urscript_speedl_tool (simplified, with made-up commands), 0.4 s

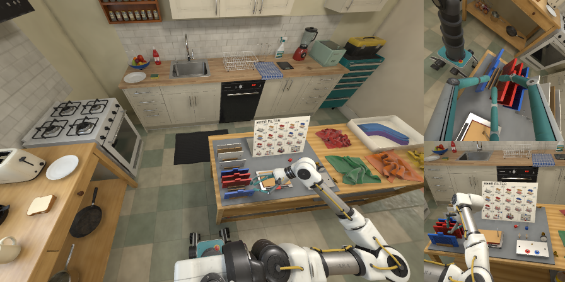R 243 818 294, -66 75 -3, -14 -8 99, 25, tips 0 -19 199, 16 9 200, -17 10 200. Base. Camera 992, 0 79 61, 100 1 0

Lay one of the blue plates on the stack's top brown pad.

speedl(in_tool([-0.001, -0.002, 0.030, 0.04, 0.01, 0.05]), a=5)
rq_move(218)
set_thumb([0.000, 0.000, 0.000])
set_index([0.000, 0.000, 0.000])
set_middle([0.000, 0.000, 0.000])
set_base([0.000, 0.000, 0.000])
